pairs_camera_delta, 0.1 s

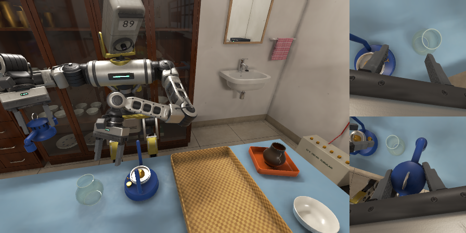R -443 34 515, 31 94 11, -77 32 -55, 56. L -235 149 549, -16 99 3, -96 -16 25, 73. Base. Camera 581, 1 -86 -51

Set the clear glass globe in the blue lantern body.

R: position x=+0 y=+0 z=+0 rotation rx=+0.0 ry=+0.1 rz=-0.1 grip=-10 | L: position x=-44 y=+17 z=+0 rotation rx=-0.2 ry=+4.4 rz=+2.8 | base forward=+0 left=+0 turn_left=+0.0
